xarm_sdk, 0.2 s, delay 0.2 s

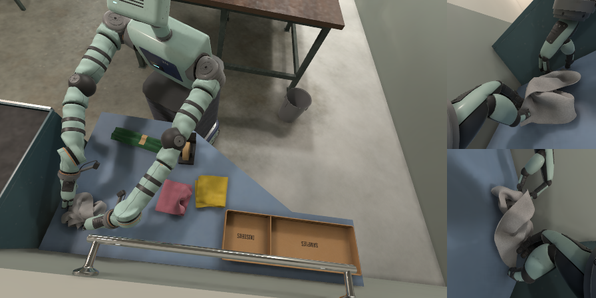R 778 2 14, 30 -30 -90, 82 57 9, 29, tips 12 19 104, 17 60 105, 3 61 105. L 798 149 26, 15 -36 -92, -77 54 -34, 0, tips 13 -35 103, 17 -46 105, 4 -44 104. Base. Camera 674 526 875, -43 -13 -90, -49 86 11
right.set_servo_cartesian([777.9, 2.4, 13.9, 174.6, 24.8, 122.6])
right.set_gripper_position(308)
right.move_thumb(11.9, 18.8, 104.3)
right.move_index(17.5, 60.3, 105.2)
right.move_middle(3.5, 60.8, 105.3)
left.set_servo_cartesian([798.4, 149.3, 26.1, -159.5, -11.4, -129.1])
left.set_gripper_position(0)
left.move_thumb(12.8, -35.3, 102.9)
left.move_index(17.2, -45.6, 104.7)
left.move_middle(3.6, -44.0, 104.1)
base.move(0.0, 0.0, 0.0)

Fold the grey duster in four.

right.set_servo_cartesian([779.1, 1.8, 12.8, 174.5, 24.8, 122.6])
right.set_gripper_position(136)
right.move_thumb(13.6, 29.1, 103.1)
right.move_index(17.4, 54.1, 104.5)
right.move_middle(3.4, 56.7, 104.2)
left.set_servo_cartesian([799.4, 149.3, 25.2, -159.6, -11.5, -129.2])
left.set_gripper_position(1)
left.move_thumb(14.0, -43.7, 99.7)
left.move_index(17.0, -38.9, 102.0)
left.move_middle(4.1, -41.5, 103.6)
